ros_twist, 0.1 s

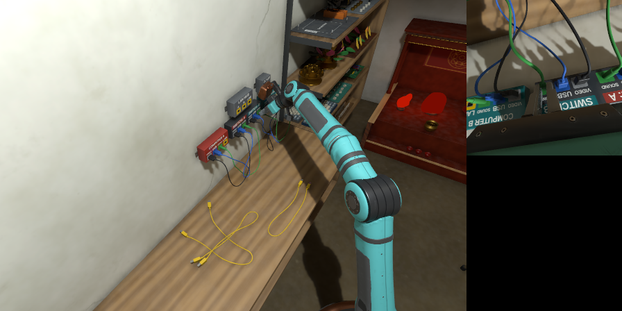R 900 -443 264, 72 9 -69, -12 99 0, 11. Camera 213 449 1037, 52 -51 -68, -73 -68 -6

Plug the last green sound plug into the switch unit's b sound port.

twist: {linear: {x: 0.022, y: 0.003, z: -0.004}, angular: {x: 0.00, y: -0.01, z: -0.04}}
gripper: {position: 0.000}
